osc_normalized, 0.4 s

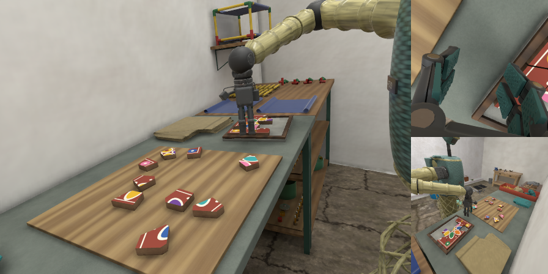R 559 -265 76, 0 -1 -100, 24 -97 1, 63. Base. Camera 328 579 344, 41 -86 -31, -91 -38 -13

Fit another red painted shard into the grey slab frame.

[-0.036, 0.608, 0.000, -0.003, -0.003, 0.247, -0.13, 0.000, 0.000, 0.000]
